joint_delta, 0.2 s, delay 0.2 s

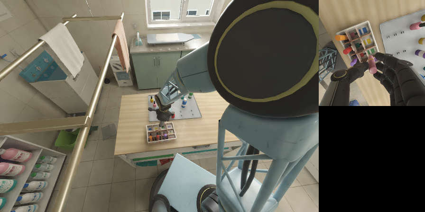R joints -62 21 -6 129 -2 26 42, 352 415 173, 9 3 -100, 96 27 10, 17, tips 0 -20 176, 30 17 178, 0 20 178, -30 16 178. Torso joints 552. Base. Head 31 53. Camera 3 242 874, 51 31 -80, 51 -86 0

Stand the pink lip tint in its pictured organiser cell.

R501464466616487424541485t500502498i500501500m500496499r500500500 B500500500 E499500
